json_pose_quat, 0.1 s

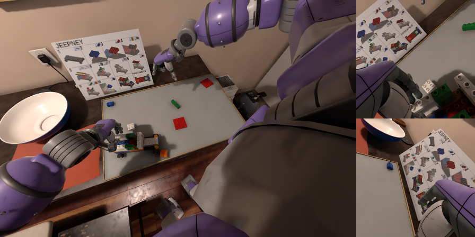R 515 -298 177, 0 0 -100, 87 50 0, 71, tips 15 -12 123, 16 104 124, 6 44 75, -10 40 66. L 423 32 107, 0 0 -100, -83 56 0, 24, tips 15 -27 124, 24 -67 126, 7 -66 125, -10 -40 66. Base. Head -41 61. Camera 119 -43 585, 37 -32 -87, -66 -75 0
{"right": {"position": [0.515, -0.298, 0.177], "rotation": [0.000, -0.502, -0.865, -0.002], "gripper": 0.071, "thumb": [0.015, -0.012, 0.123], "index": [0.016, 0.104, 0.124], "middle": [0.006, 0.044, 0.075], "ring": [-0.010, 0.040, 0.066]}, "left": {"position": [0.423, 0.032, 0.107], "rotation": [0.001, -0.471, 0.882, 0.002], "gripper": 0.024, "thumb": [0.015, -0.027, 0.124], "index": [0.024, -0.067, 0.126], "middle": [0.007, -0.066, 0.125], "ring": [-0.010, -0.040, 0.066]}, "base": [0.000, 0.000, 0.000], "head": [-0.716, 1.065]}

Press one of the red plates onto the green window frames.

{"right": {"position": [0.492, -0.291, 0.164], "rotation": [0.001, -0.550, -0.835, -0.002], "gripper": 0.054, "thumb": [0.015, 0.001, 0.124], "index": [0.015, 0.093, 0.125]}, "left": {"position": [0.427, 0.044, 0.134], "middle": [0.007, -0.067, 0.125]}}
